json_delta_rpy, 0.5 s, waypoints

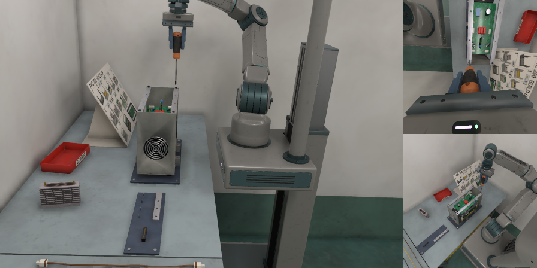R 343 -164 422, 0 0 -100, 99 12 0, 33. Base. Camera 320 1250 639, -6 -92 -38, -100 4 6

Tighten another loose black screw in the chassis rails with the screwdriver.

{"arm": {"position": {"x": -1.1, "y": -18.6, "z": -4.3}, "rotation": {"roll": -0.2, "pitch": -0.2, "yaw": 8.1}, "grip": 0.21}, "base": {"forward": 0.1, "left": -0.1, "turn_left": 0.0}}
